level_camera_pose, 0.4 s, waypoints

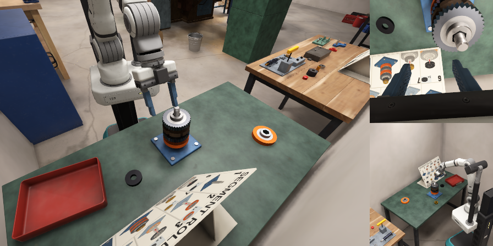R -45 336 393, 22 92 -31, 81 0 59, 66. Camera 569, 4 71 70, 100 -5 0
R489584348522592469581500559066

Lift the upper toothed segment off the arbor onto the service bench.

R498586358524593471576500565066
